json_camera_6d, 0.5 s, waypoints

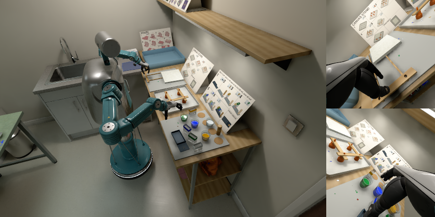R 66 31 1107, 23 64 73, 78 -57 25, 96, tips 15 -12 123, 21 106 124, 4 106 125. L -176 -374 1725, 6 75 66, -96 23 -16, 15, tips 16 -26 124, 15 -68 125, 7 -43 74. Base. Camera 1832, -6 -75 -66
{"right": {"position": [0.066, 0.031, 1.107], "rotation": [-0.577, -0.515, 0.635, 0.784, -0.567, 0.253], "gripper": 0.096, "thumb": [0.015, -0.012, 0.123], "index": [0.021, 0.106, 0.124], "middle": [0.004, 0.106, 0.125]}, "left": {"position": [-0.176, -0.374, 1.725], "rotation": [0.271, 0.625, -0.732, -0.961, 0.226, -0.162], "gripper": 0.015, "thumb": [0.016, -0.026, 0.124], "index": [0.015, -0.068, 0.125], "middle": [0.007, -0.043, 0.074]}, "base": [0.000, 0.000, 0.000]}

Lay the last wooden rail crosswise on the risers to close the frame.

{"right": {"position": [0.066, 0.031, 1.107], "rotation": [-0.577, -0.514, 0.635, 0.784, -0.567, 0.253], "gripper": 0.096, "thumb": [0.015, -0.012, 0.123], "index": [0.021, 0.106, 0.124], "middle": [0.004, 0.106, 0.125]}, "left": {"position": [-0.172, -0.335, 1.760], "rotation": [0.261, 0.628, -0.733, -0.963, 0.219, -0.156], "gripper": 0.014, "thumb": [0.016, -0.026, 0.124], "index": [0.015, -0.068, 0.125], "middle": [0.007, -0.044, 0.074]}, "base": [0.000, 0.000, 0.000]}
